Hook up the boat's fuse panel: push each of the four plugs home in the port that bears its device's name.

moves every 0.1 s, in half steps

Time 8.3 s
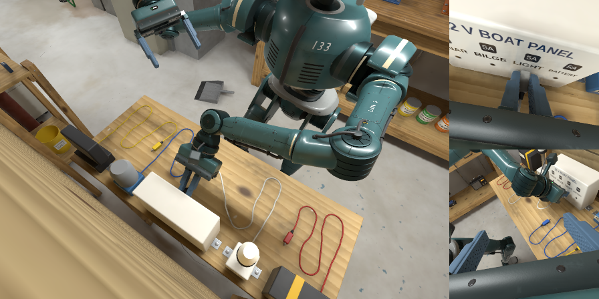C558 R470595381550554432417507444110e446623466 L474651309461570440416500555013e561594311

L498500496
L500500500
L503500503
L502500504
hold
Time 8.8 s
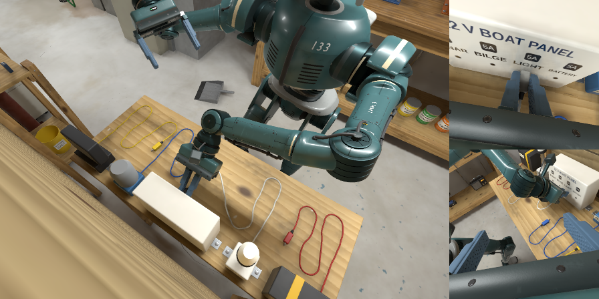C558 R470596381550554433417507444110e446623466 L474651309460569439416500555013e561594310

hold
L502500504500500500522
hold
hold
hold
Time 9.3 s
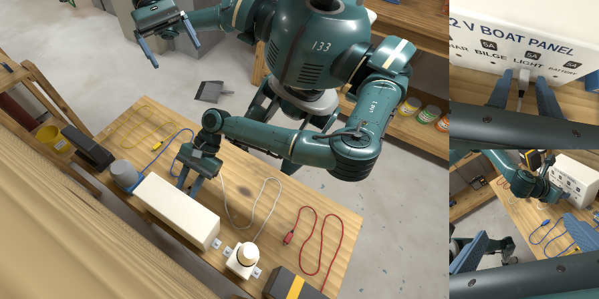C558 R470595381550554432417507444110e446623466 L474651310460569439416500555035e561594310

hold
hold
R503504497500504500495 L504490504
R507510490501510501500 L510476515
R514518483504518501486 L526460522
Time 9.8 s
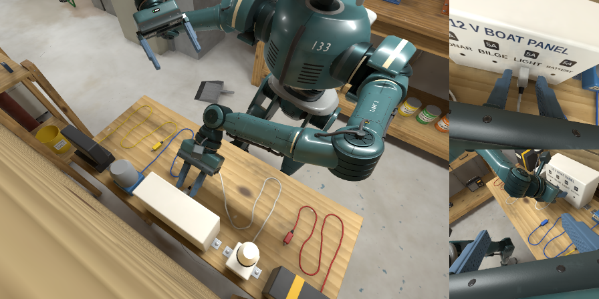C558 R471597380546555431415507448101e446624466 L476648312460569439416500555035e561593310

R518528475507524501500 L546452521501502499500e533462485
R519534471509530503489 L567460505e554462474
R520534467509532503500 L583482484501504499500
R519534465509534503488 L595500468501504499500
R519538465510534501500 L598504463501504499500
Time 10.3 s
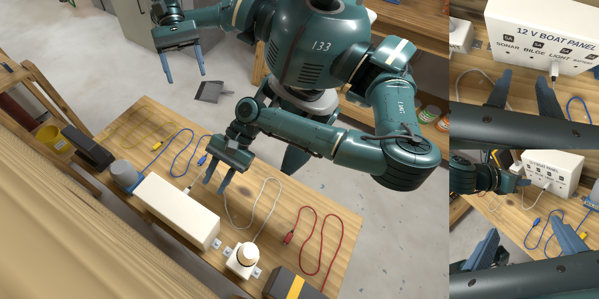C558 R476606371524562425403508475074e446622467 L496642309459570442418499557035e577587303

R517538467508534500487 L598504463501504499500
R516542465508534500500 L599504461501504499500e614500478
R516548463509534503487 L598504463501504499500e617502486
R518554460509534503500 L598504463501504499500e622506496
R520558461509534503487 L596510464500504497500e622514504
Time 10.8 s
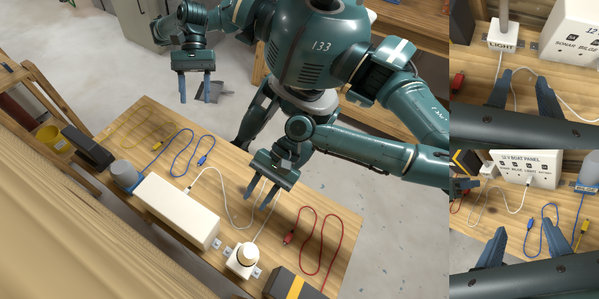C558 R481619362500568427401508507048e444623454 L522643300457571444421499561035e608588297

R521566460507534504500 L595518463e622524513
R523572464506534505492 L588524464500502500500e613528523
R523578469506534505500 L580530470
R520578475503534506500 L567530475
R519576482502532504500 L556530478
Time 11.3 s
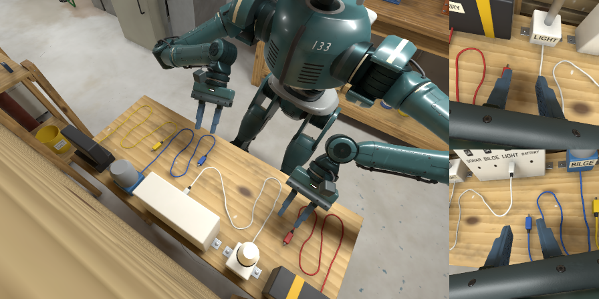C558 R487639353475571434407502537036e449632435 L543649292456571445422500562035e637595303

R515568490500526503500e520524467 L542524484
R513560495501522501500e509504476 L531518488
R507546498501516501500e504494481 L518510492
R506534500501512501500e504498484 L508506497
R504522501501508501500e502498489
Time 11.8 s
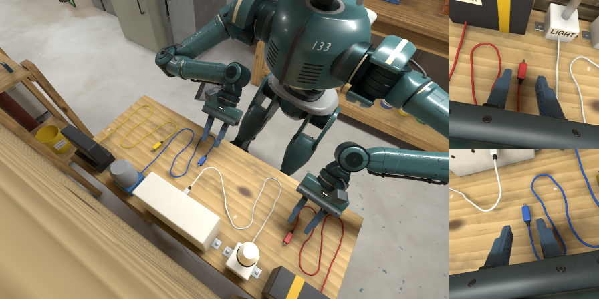C558 R489652352463571440415500552036e452635428 L549653290456571445422500562035e646598308

R503510500 L500500500
hold
hold
R491510489497500500496e492490506
R481522477497498500491e488482510
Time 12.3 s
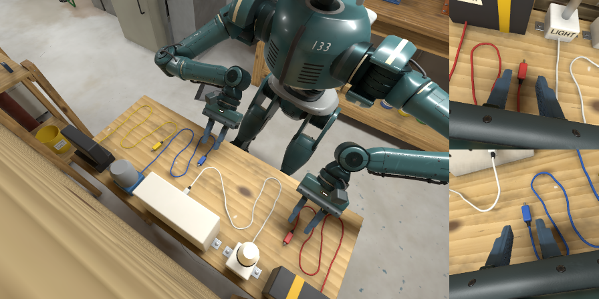C558 R488654351462570439415500553030e452634428 L549653290456571445421500562035e646598308

R473532470499498501500e492488512
R476536470499498501500e499500510
R481534474
R485528478497500500500
R491522486
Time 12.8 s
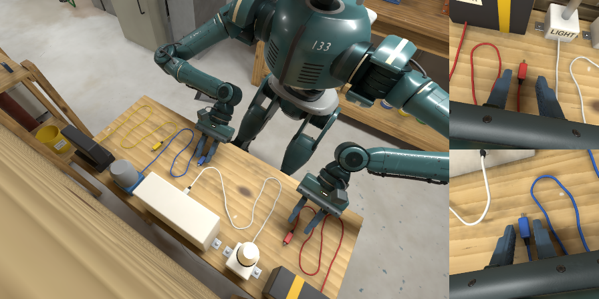C558 R483663344462569438415500552027e451634430 L549653290456571445421500562035e646598308

R496516493
R498508496
R499504499500500500473
hold
R500504497
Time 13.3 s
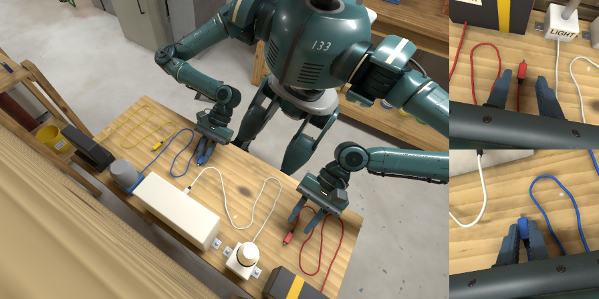C558 R482664344462568438415500552014e451634430 L549653290456571445422500562035e646598308

hold
hold
hold
R504486498
R508464497
R512438492
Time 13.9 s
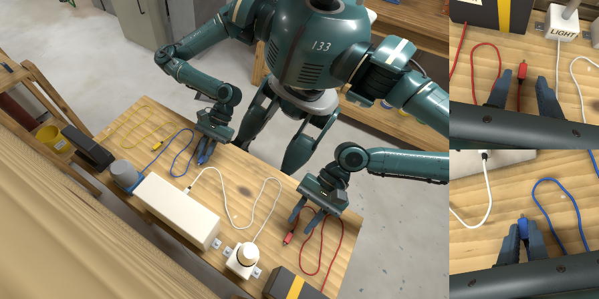C558 R483660343463569438415501552014e451633429 L549653290456571445421500562035e646598308

R515426484
R518436457
R522456430500502500500e520460420
R524476413e525454417
R522492409500502500500e533466424
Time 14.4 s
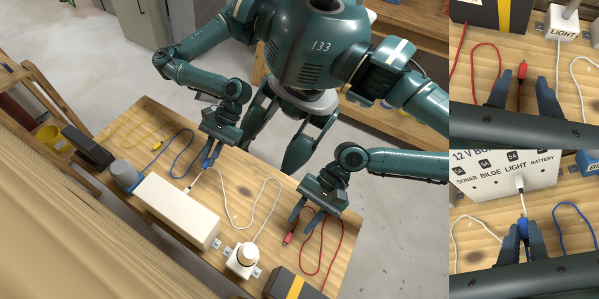C558 R488647329462569438415500553014e455624412 L549653290456571445421500562035e646598308

R515504416500502500500
R507512425
R497520442
R487526458
R485526472
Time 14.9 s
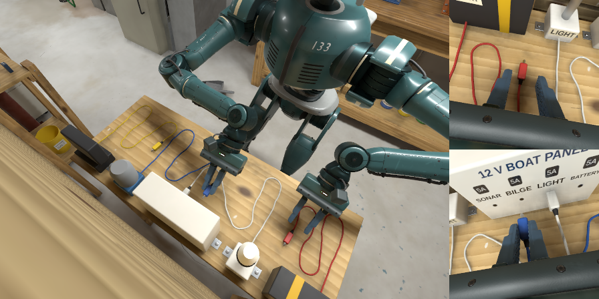C558 R489650311461569439416500554014e462623401 L549653290456571445421500562035e646598308

R489520482
R494510492
hold
hold
hold
R500500500500502500500
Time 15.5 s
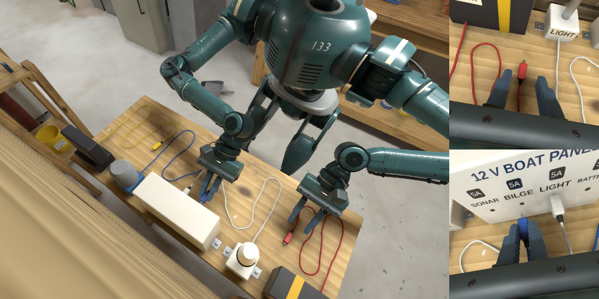C558 R487653309461569439416500554014e463624400 L549653290456571445421500562035e646598308

R499500499
R496498496
R493496493500502500500
R493496493
R494496495
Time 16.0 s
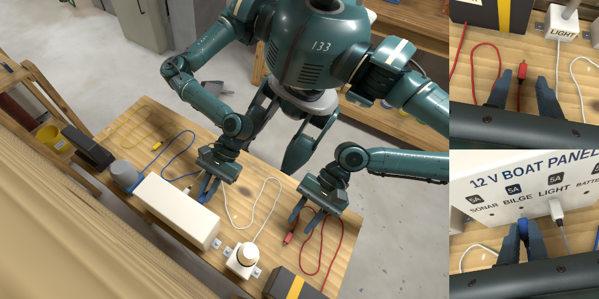C558 R486652308460569440417500555014e463624400 L549653290456571445421500562035e646598308

R494498495
R494500492
R494500492
R493498490
R494498489
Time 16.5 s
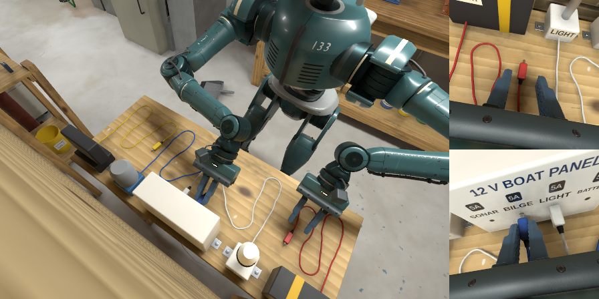C558 R484652306460569440417500555014e463623399 L549653290456571445421500562035e646598308

R492500488
R491500486
R490500485
R488500483
R488500483
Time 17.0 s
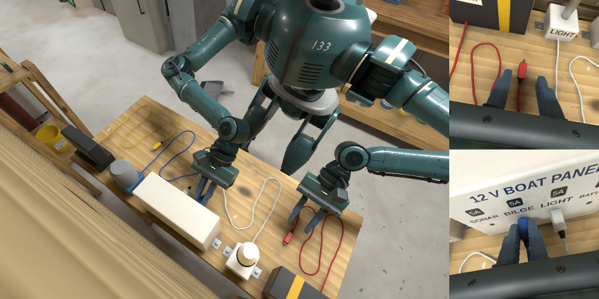C558 R483652304460570440417500555014e464623398 L549653290456571445422500562035e646598308

hold
R496500493
R497500497
R500500500
R503500503
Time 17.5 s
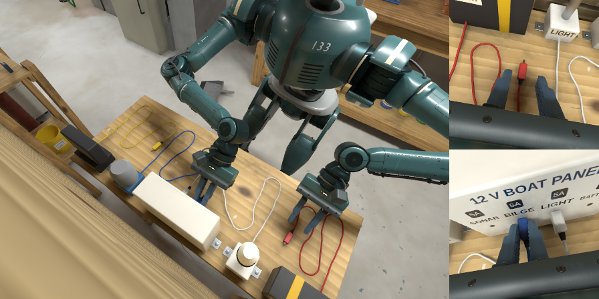C558 R483652304460569440417500555014e464623399 L549653290456571445421500562035e646598308

R504500504
hold
hold
R500500500500500500500
hold
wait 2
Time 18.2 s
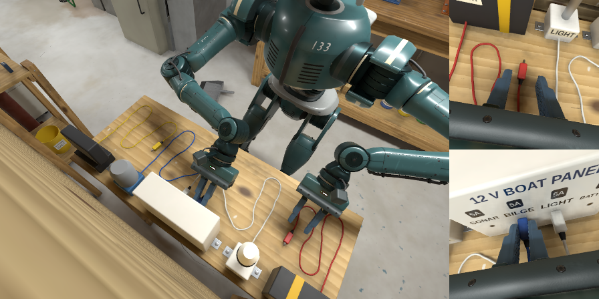C558 R483652304460569439417500555014e464623399 L549653290456571445421500562035e646598308

R501500501500500500522
hold
hold
hold
hold
hold
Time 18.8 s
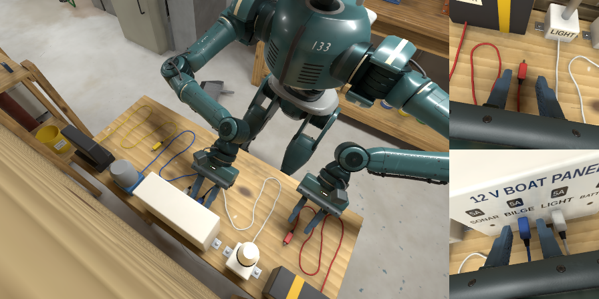C558 R484652304460569439417500555036e464623399 L549653290456571445421500562035e646598308

R502494504 L497504497500500500496
R509478517 L493514490499500501500
R514464532 L488526483499500501495
R509454549501502499500 L484532479496500502500
R494460565 L485532481
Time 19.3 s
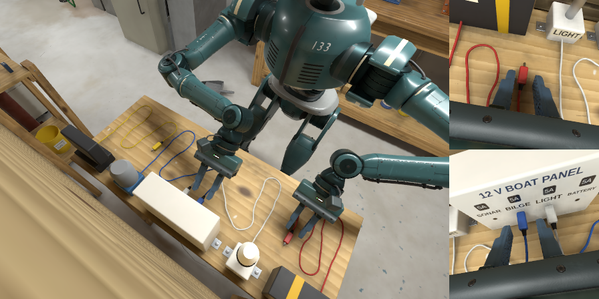C558 R486645311460569440417501556036e461621401 L547658287456570444421500562026e643599306

R467478579501506499500 L488528486
R446496587500508500500 L491524492
R441504590501506501500 L494518495
R441506590503506500500 L496512496500500500473
R441506590501508499500
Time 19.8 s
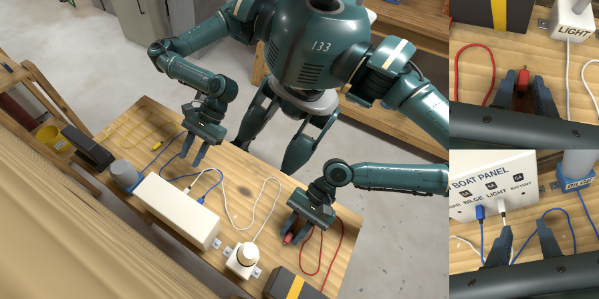C558 R474643333457569442420500560036e450621420 L545663284456569443421500562024e639601304

R439508588501508499500
R441514587503506500500
R445522583503504500500e481492605
R453530574500504500500e488492604
R460534564
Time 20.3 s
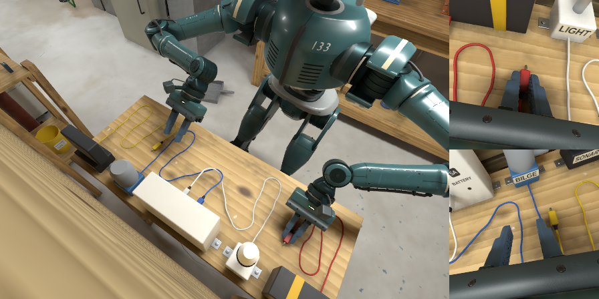C558 R459647356454570445423500564036e443620448 L545664284455569443421500562013e639601304

R466532551
R473528538
R480522528
R488514519
hold
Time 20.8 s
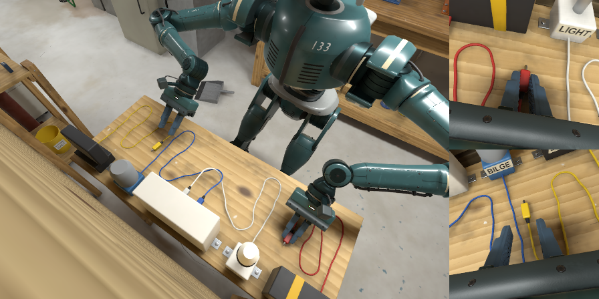C558 R453653365454570445423500564036e445620463 L545664284456569443421500562013e639601304

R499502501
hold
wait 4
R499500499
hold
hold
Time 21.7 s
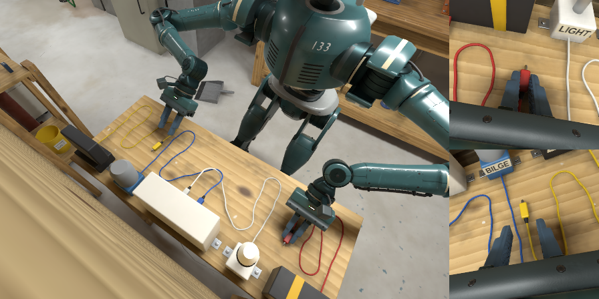C558 R452654366454570445423500564036e445620463 L545664284456569443421500562013e639601304

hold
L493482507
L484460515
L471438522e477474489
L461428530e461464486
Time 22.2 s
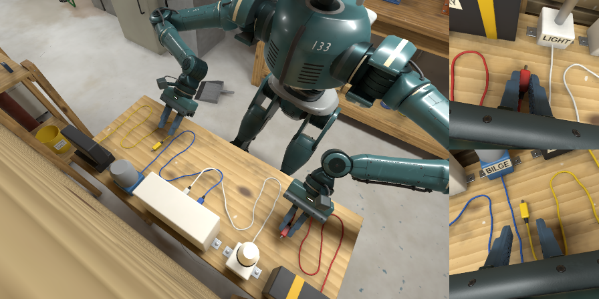C558 R453654366454570445423500564036e445620463 L540654288455569443421500562014e637598303

L445434539
L428450545500498500500
L414472548
L410492550500496500500e372480482
L408500551e370484493
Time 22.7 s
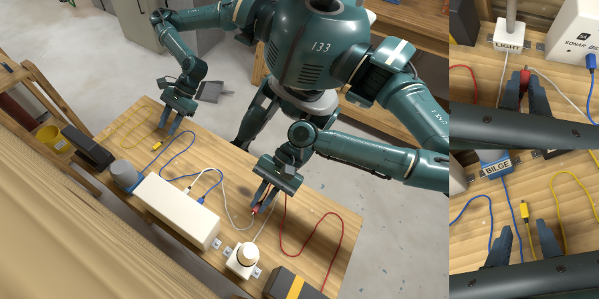C558 R452654366454570445423500564036e444620463 L519645300457569442420501560013e611591297

L407498550e376490504
L407500550501498501500e380500514
L407500550501496501500e388502521
L408500551e388504532
L408498551500498500500e397502538
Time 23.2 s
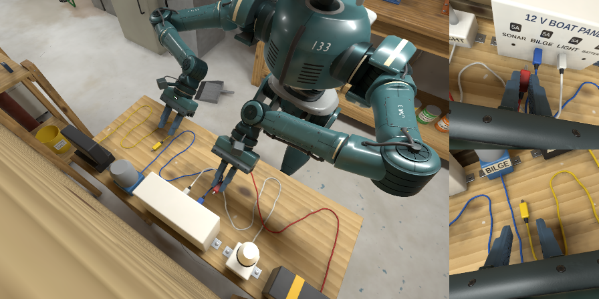C558 R452654366454570445423500564036e445620463 L494645313458569441418500558013e579590302

L407500550e400504546
L408500549499498501500
L415502544500498503500
L425506534501498501500
L441516508
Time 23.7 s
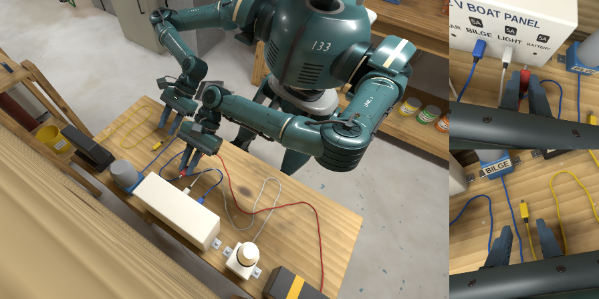C558 R452654366454570445423500564036e445620463 L472646324460569440417500556013e556592314

L457528487
L475528477
L487520479
L494510489
hold
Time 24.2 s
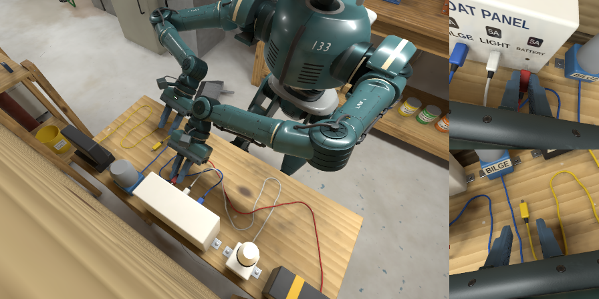C558 R453654366454570445423500564036e445620463 L467651320459569440417500556013e553596317

hold
hold
L499500499503498497500
L497500497511498491500
L497500497515498490500
L497498497515498492500
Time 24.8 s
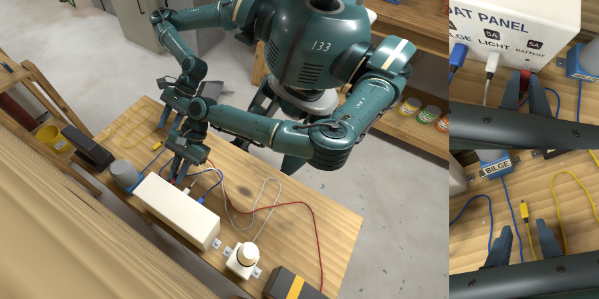C558 R452654366454570445423500564036e445620463 L466651319463573443417500555013e552596317

L496498496511498494500
L497500494507500496500
L496500493
L495500490
L493500490
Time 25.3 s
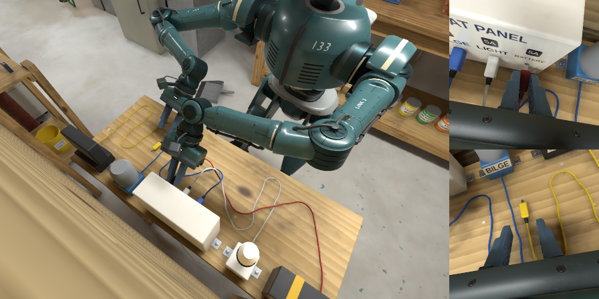C558 R453654366454570445423500564036e445620463 L465651318466579448416500554013e552597317

L493500490
L492498488500500500500
L491500486
L490500485
L489500482
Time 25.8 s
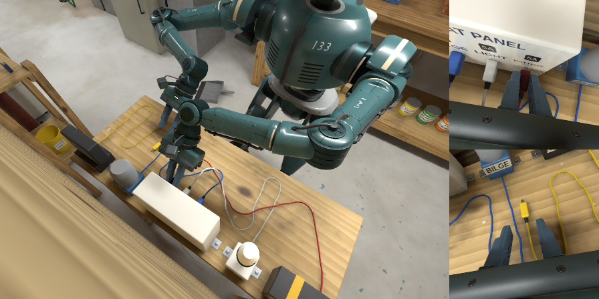C558 R453654366454570445423500564036e445620463 L464651317467580449416500554013e551597318

L488500481
hold
L494500489
L496500493
L498500496
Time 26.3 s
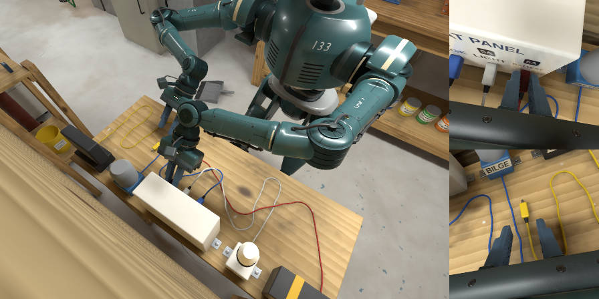C558 R453654366454570445423500564036e445620463 L464651316467580449416500555013e551597318

L501500501
L503500503
hold
hold
L500500500500500500500
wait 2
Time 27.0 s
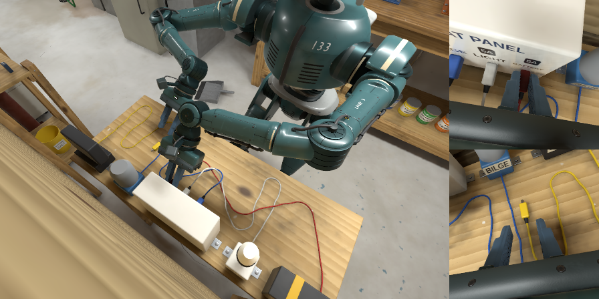C558 R453654366454570445423500564036e445620463 L464651316466579448416500555013e552597317

hold
L501500501500500500522
hold
hold
hold
hold
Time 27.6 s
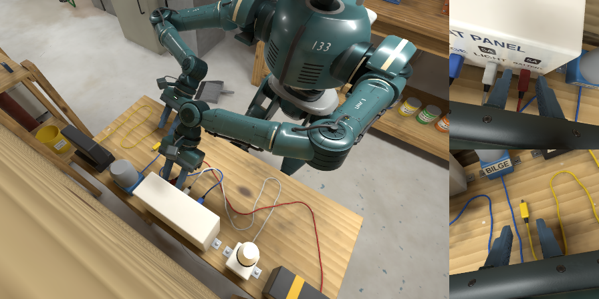C558 R453654366454570445423500564036e445620463 L464651316466579448416500555035e552597317

hold
R497504497500500500494 L503492503
R488512486 L509478514
R479520475499498501489 L522462523
R475526468 L540450524
R473530470499498501500 L560448512497500500500
